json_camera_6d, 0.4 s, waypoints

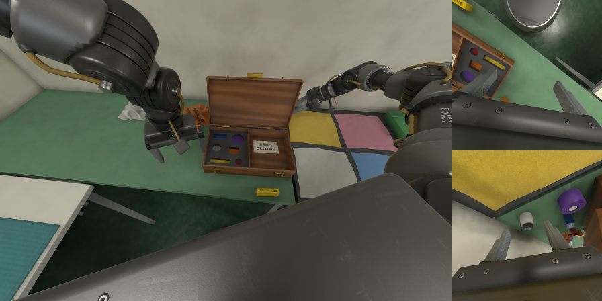R 367 -228 786, -59 22 78, -41 75 -52, 64. L -126 8 438, 0 56 83, -96 24 -17, 110. Base. Camera 612, 0 -56 -83
{"right": {"position": [0.367, -0.228, 0.786], "rotation": [0.699, 0.623, 0.351, -0.407, 0.751, -0.520], "gripper": 0.064}, "left": {"position": [-0.126, 0.008, 0.438], "rotation": [0.294, 0.789, -0.539, -0.956, 0.242, -0.167], "gripper": 0.110}, "base": [0.000, 0.000, 0.000]}

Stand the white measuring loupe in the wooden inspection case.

{"right": {"position": [0.309, -0.242, 0.821], "rotation": [0.698, 0.624, 0.351, -0.410, 0.751, -0.518], "gripper": 0.064}, "left": {"position": [-0.127, 0.008, 0.437], "rotation": [0.294, 0.789, -0.539, -0.956, 0.243, -0.166], "gripper": 0.110}, "base": [0.000, 0.000, 0.000]}
